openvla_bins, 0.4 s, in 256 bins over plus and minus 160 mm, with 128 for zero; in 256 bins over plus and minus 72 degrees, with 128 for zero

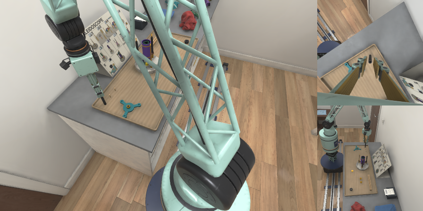R -308 -75 781, 0 58 82, -46 -72 51, 28. Base. Camera 718, 0 -58 -82

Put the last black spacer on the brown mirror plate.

128 128 128 128 128 128 12 128 128 128
